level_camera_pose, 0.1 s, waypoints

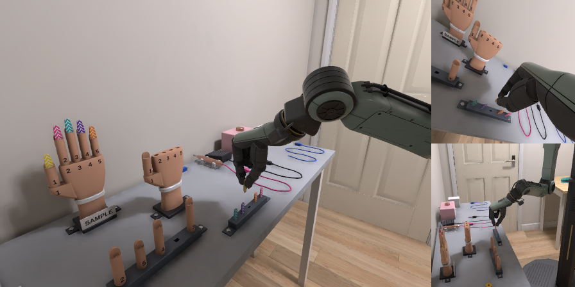R 69 250 467, -9 99 11, -61 -14 78, 0, tips 19 47 148, 22 63 150, 8 52 82, -13 49 73. Base. Camera 349, 0 32 95, 100 2 0
R517562367491599511439486578000t500500500i500500500m500500500r500500500 B500500500

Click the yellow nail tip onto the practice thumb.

R504551364491599511439486578000t501513495i502486495m500500496r500501498
